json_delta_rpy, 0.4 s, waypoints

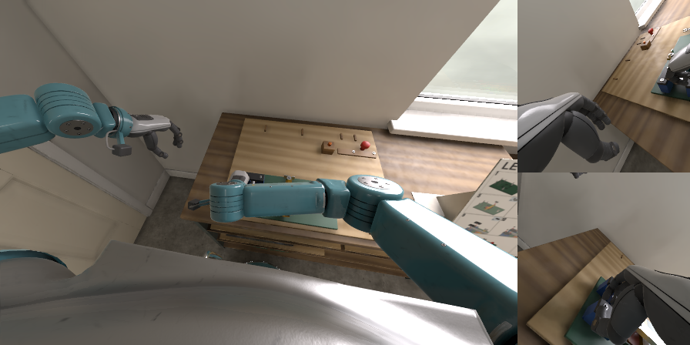R 356 112 78, 0 0 -100, 100 2 0, 5, tips 16 32 107, 18 62 108, 6 44 74. L 411 320 199, 0 0 -100, -94 34 0, 33, tips 15 -23 124, 23 -70 126, 7 -71 126. Base. Camera 130 12 587, 53 9 -85, 17 -99 0

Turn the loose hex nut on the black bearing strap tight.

{"right": {"position": {"x": 1.1, "y": -23.4, "z": -0.3}, "rotation": {"roll": -0.1, "pitch": 0.0, "yaw": -0.1}, "grip": 0.05, "thumb": {"thumb_x": 0.9, "thumb_y": 0.4, "thumb_z": -0.1}, "index": {"index_x": -0.2, "index_y": -0.7, "index_z": -0.8}, "middle": {"middle_x": 0.0, "middle_y": -0.7, "middle_z": -0.2}}, "left": {"position": {"x": -0.1, "y": 0.1, "z": 0.2}, "thumb": {"thumb_x": -0.1, "thumb_y": 0.3, "thumb_z": 0.0}, "index": {"index_x": 0.0, "index_y": 0.1, "index_z": 0.0}, "middle": {"middle_x": 0.0, "middle_y": -0.2, "middle_z": 0.0}}, "base": {"forward": 0.1, "left": 0.4, "turn_left": 0.0}}
